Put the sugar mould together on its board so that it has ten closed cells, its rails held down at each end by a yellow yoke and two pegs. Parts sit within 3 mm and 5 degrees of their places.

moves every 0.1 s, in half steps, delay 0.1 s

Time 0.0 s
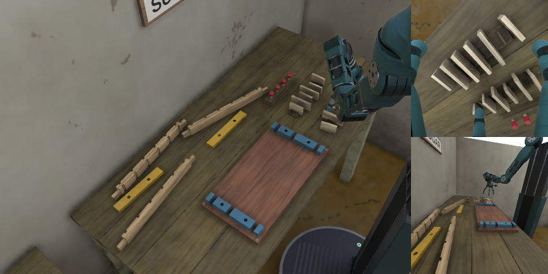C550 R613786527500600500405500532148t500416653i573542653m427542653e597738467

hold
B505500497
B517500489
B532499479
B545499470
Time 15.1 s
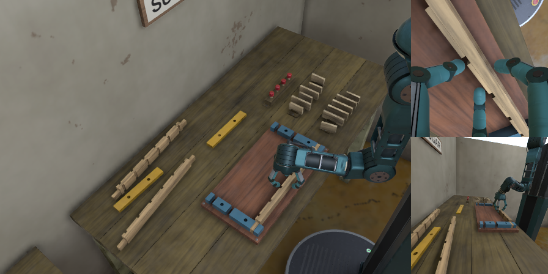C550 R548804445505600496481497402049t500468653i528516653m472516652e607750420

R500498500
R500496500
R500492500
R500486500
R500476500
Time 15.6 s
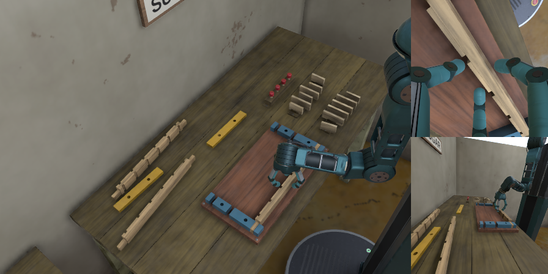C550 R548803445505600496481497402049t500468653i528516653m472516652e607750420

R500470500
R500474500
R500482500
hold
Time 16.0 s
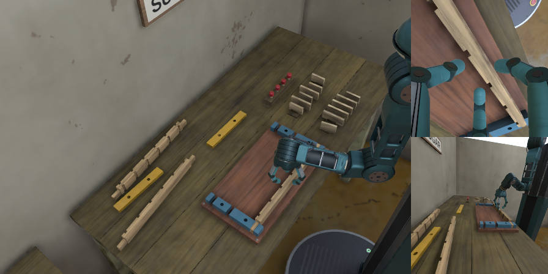C550 R548798445505600496481497402049t500468653i528516653m472516652e606750420

hold
hold
B500500503
B500500511
B500500522
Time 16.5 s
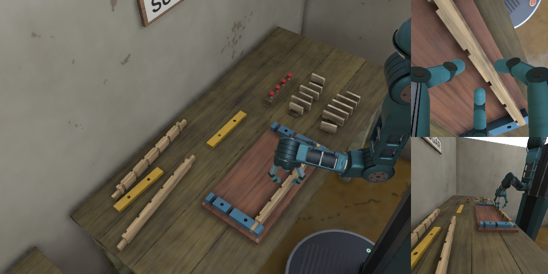C550 R548797444505600496481497402049t500468653i528516653m472516652e606750420

B500500535
B500500546
R498500498 B500500556
B500500563
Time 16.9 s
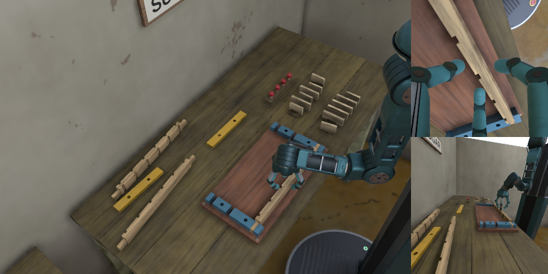C550 R545797437505600497491497400049t500468653i528516653m472516652e605750418

B500500570
B500500575
B500500578
B500500578
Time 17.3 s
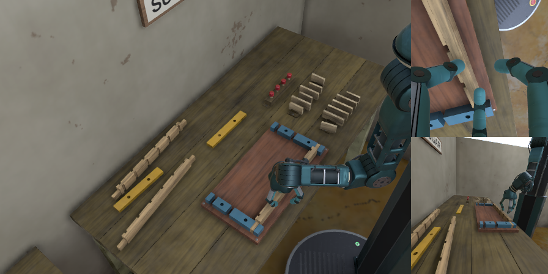C550 R541797421506600498511497401049t500468653i528516653m472516652e604750414

B500500578
B500500576
B500500572
B500500566
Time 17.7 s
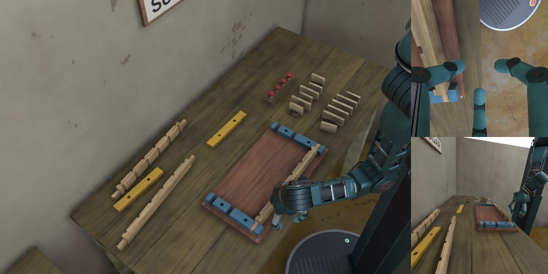C550 R541797402506600499534497406049t500468653i528516653m472516652e604750410

B500500557
B500500548
B500500538
B500500527
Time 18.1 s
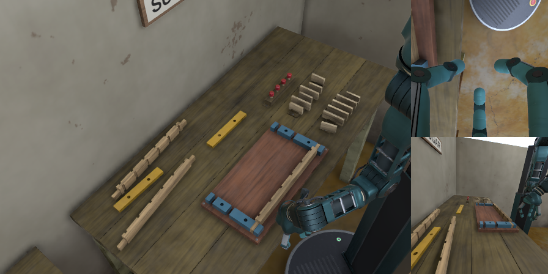C550 R544797388506600500550497413049t500468653i528516653m472516652e605750407

B499500515
R500500502 B502500504
B513500500
B528500499
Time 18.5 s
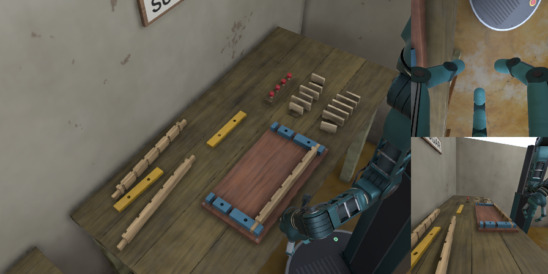C550 R546797384506600501554497416049t500468653i528516653m472516652e605750406

B541500500
R489504496 B551500500
B558500500
B560500500
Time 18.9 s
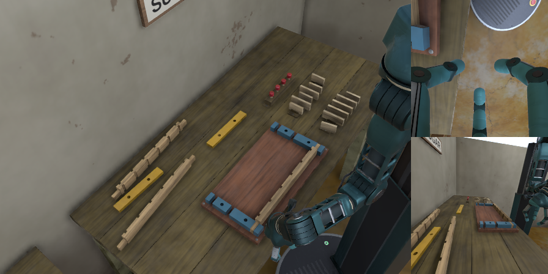C550 R531797378506600500554497416049t500468653i528516653m472516652e590750401

B556500500
B548500501
B536500501
B522500501
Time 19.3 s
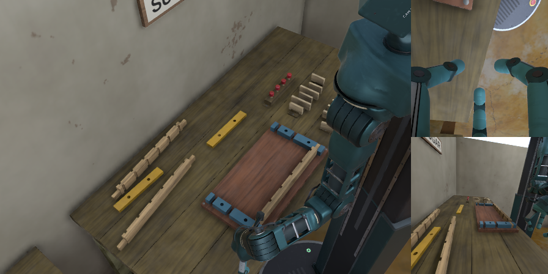C550 R508797370506600501555497416049t500468653i528516653m472516652e568750392

B509500499
B503500493
B504500483
B508500472
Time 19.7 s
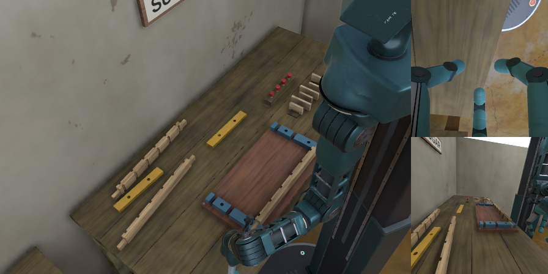C550 R502797368506600501554497416049t500468653i528516653m472516652e562750390

B512499461
B515499452
R494502501 B518499444
B521499437
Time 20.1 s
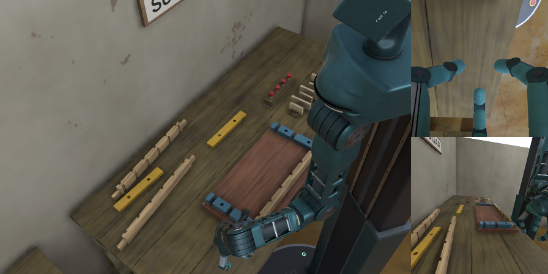C550 R496797375506600500545497411049t500468653i528516653m472516652e557750391

B522498429
B523498424
B524498422
R498500502500502500500 B526498421
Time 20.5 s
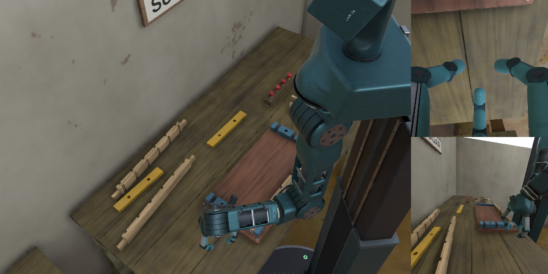C550 R484797391506600499525497403049t500468653i528516653m472516652e548750393

B526498420
B525498421
B524498424
B523498428
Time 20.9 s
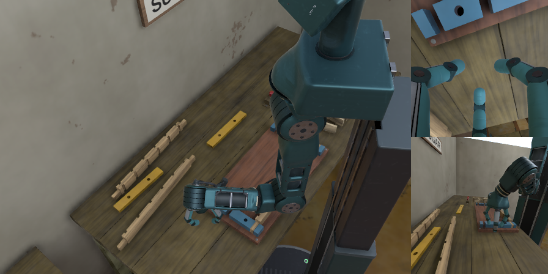C550 R475797411505600497501497400049t500468653i528516653m472516652e537750399

B521498434
B519498440
R500500498 B516499449
B513499458
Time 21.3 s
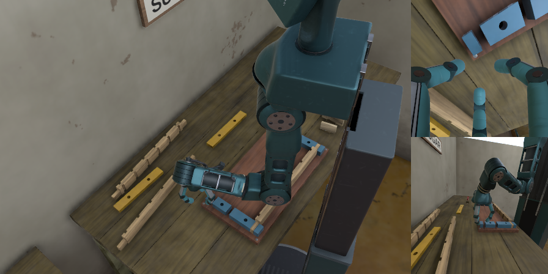C550 R471797430505600496480497402049t500468653i528516653m472516652e529750405

B510499467
B508499476
B504499487
R500500498500498500500
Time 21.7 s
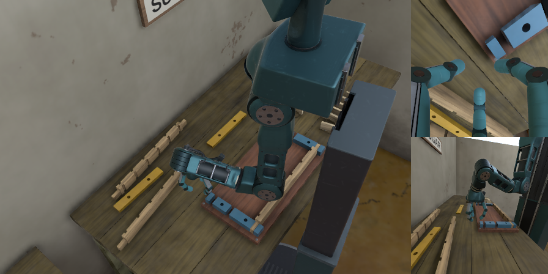C550 R471797440504600496470497405049t500468653i528516653m472516652e526750409

hold
hold
hold
hold
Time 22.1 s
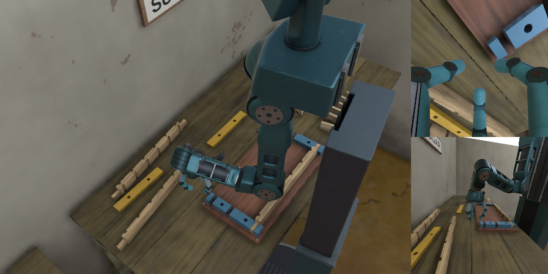C550 R471797440504600496471497404049t500468653i528516653m472516652e526750409

hold
R490500510t500501500i499499500m501500500 B500500500
R477500522502498502500
R455500540504494503500
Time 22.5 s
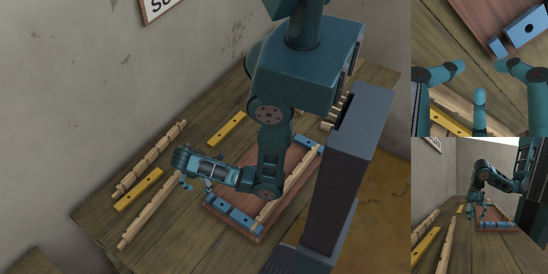C550 R470797441504600496470497404048t500468653i528516653m472516652e525750409

R438502557504492503500
R425502571505492505500
R422502576505490505500
R420502576505490505500
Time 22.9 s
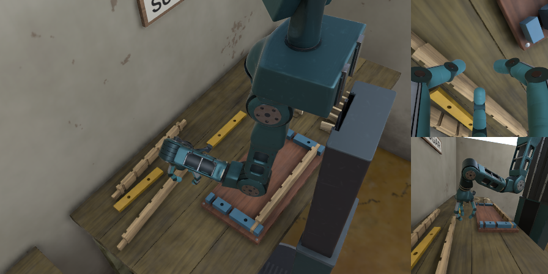C550 R458797452502600498475499403047t500469653i527516653m473516652e514749413

R420500576505490507500
R422500576505490507500
R422502576507490507500
R420504576507490507500
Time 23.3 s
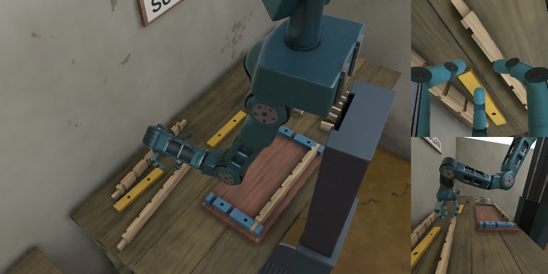C550 R441798469498600501483500401047t500469653i527516653m473516652e498745422

R423508571505492505500
R438512559503494505500
R452516546503494505500
R470518529503496505500
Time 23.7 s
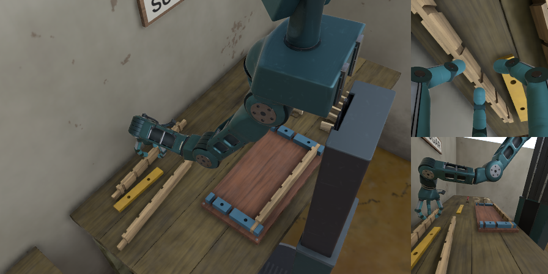C550 R425800484495600503489503401047t500469653i527516653m473516652e483736432

R485516515
R495510505
hold
hold
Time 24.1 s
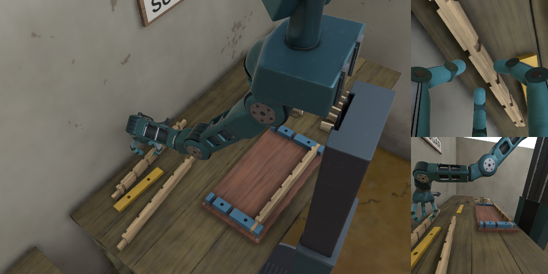C550 R420803488493600504491504401047t500469653i527516653m473516652e479732436

R498508498
R498516498
R500524498
R500530498
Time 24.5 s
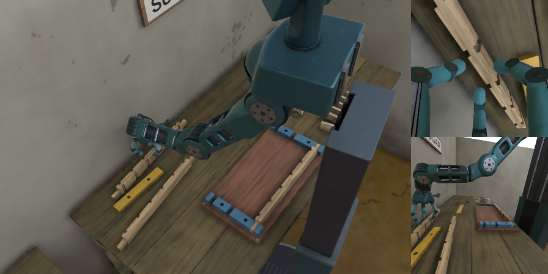C550 R420804488493600505491504401047t500469653i527516653m473516652e478731436

R500526500
R498516500
R500508500
hold
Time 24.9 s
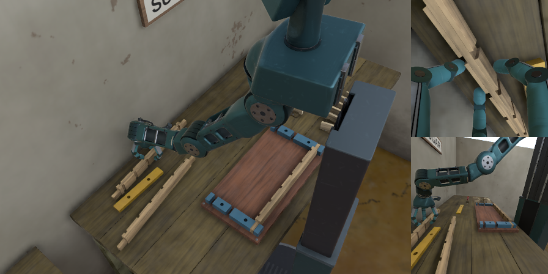C550 R420810488493600505490504401047t500469653i527516653m473516652e476730437

hold
hold
Rt500503500i497498500m502499500
Rt500509500i492496500m507496500
Rt500506500i495497500m505497500
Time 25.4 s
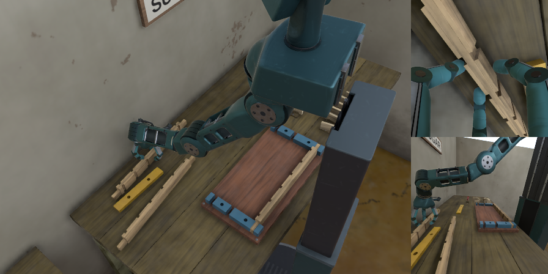C550 R420810487493600505490504401044t500470653i526515653m474515652e476730437

Rt500505498i493496497m506496498
Rt500511496i486492494m513492495
Rt500515494i483490491m517490492
R500498500t500510496i487492494m512493495
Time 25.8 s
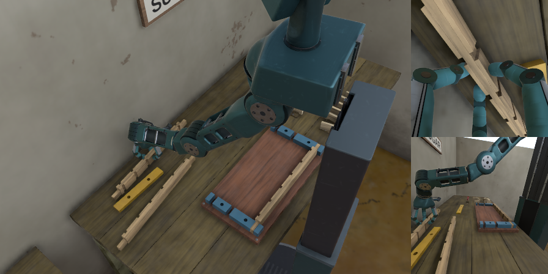C550 R420810488493600505490504401027t500479651i520511651m482510651e476730437

R500490500
R500480500
R500464502502500500500t500506498i485491493
R500450502m508495496
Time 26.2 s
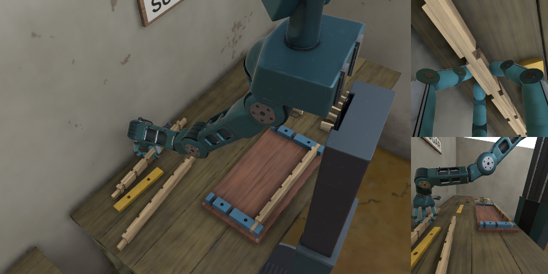C550 R420807488493600505490504401023t500482650i521512652m485509650e477731436

R500446500t500507497i483490492m509495495
R500450500t500508496i481489490m511494494
R500464500t500509495i480488489m512493493
R500480500
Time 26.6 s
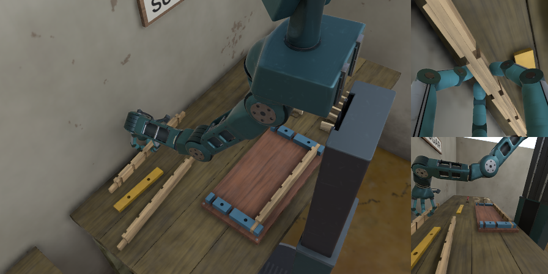C550 R420797488492600506490505401022t500483650i521512652m486508649e480733435

R500492500t500508496
R500496500
hold
hold
B499500499
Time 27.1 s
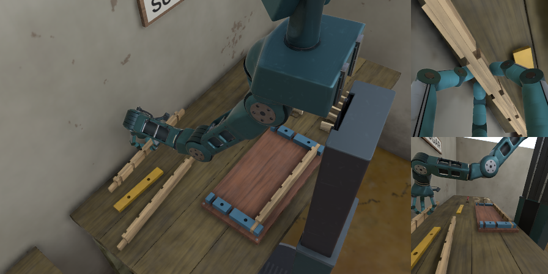C550 R420795488493600505490505401021t500484649i521512652m486508649e480733435

B491500494
B477500485
B462501473
R513492496 B450502464
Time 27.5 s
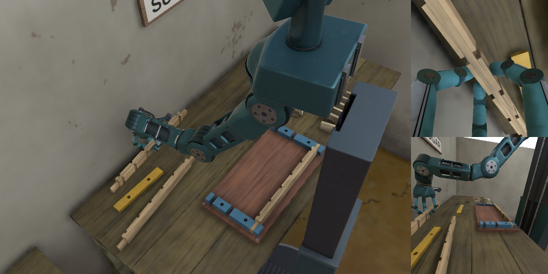C550 R424796488493600505489504401021t500484649i521512652m486508649e484733433

R515490497 B444502461
B445502463
B452502467
B463501475
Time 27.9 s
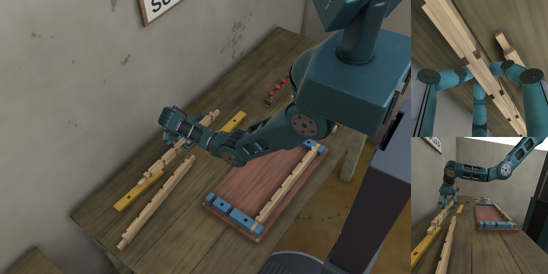C550 R455795487493600506478505402021t500484649i521512652m486508649e507733427

B478501487
R489504502
hold
hold
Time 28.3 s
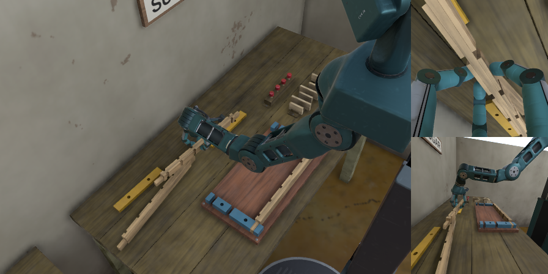C550 R469795486493600507473505404021t500484649i521512652m486508649e518733423

hold
hold
hold
R509488496 B500500500
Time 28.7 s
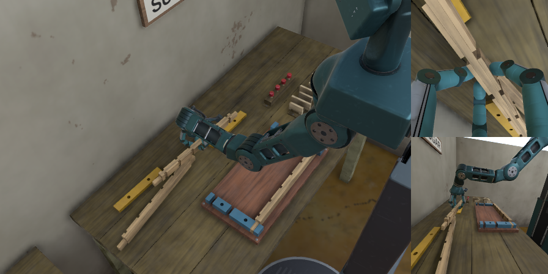C550 R467795486494600506474505404021t500484649i521512652m486508649e517733423

R518480493
R540480483496498497500
R565484472494496497500
R580490465494496497500
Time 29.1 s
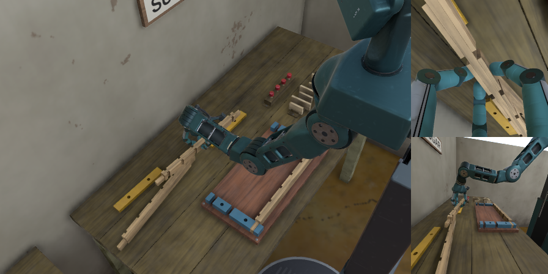C550 R472792484494600506474504403021t500484649i521512652m486508649e521736421

R585494464496496497500
R583498463497496495500
R582500465495496495500
R582500467495496495500
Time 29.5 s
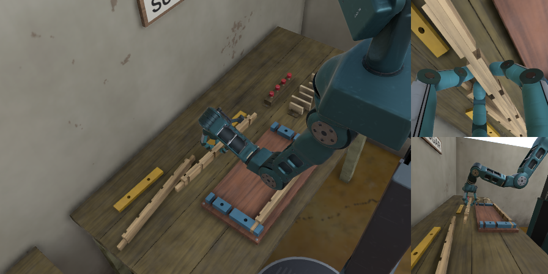C550 R489791477496600503477502403021t500484649i521512652m486508649e534744413

R582500467495496495500
R583500463495496495500
R583502463495496495500
R582506465495496495500
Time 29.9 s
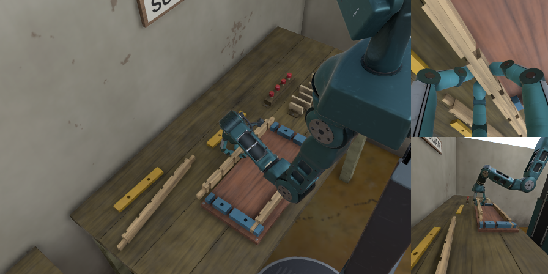C550 R507791469500600499480499402021t500484649i521512652m486508649e546748404

R580510467495496495500
R565516472496496497500
R549522479498498498500
R529520487498498498500
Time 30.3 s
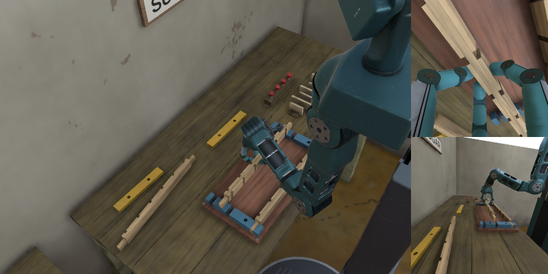C550 R524793462502600496483497401021t500484649i521512652m486508649e555750393

R515516495
R505510497
hold
hold
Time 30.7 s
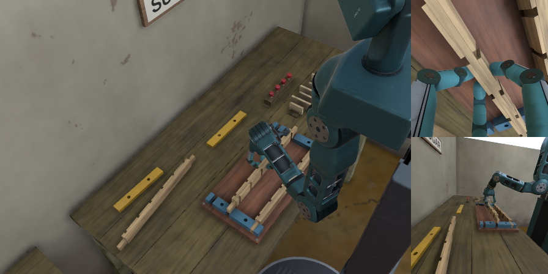C550 R528797460503600495484496401021t500484649i521512652m486508649e557750390

hold
R502504502500502498500
R501508504500504498500
R499510504
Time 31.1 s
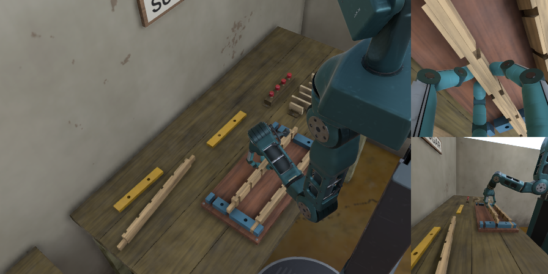C550 R528798461504600495483496402021t500484649i521512652m486508649e557750390

R500508502
R500506500
R500506500
R498504498
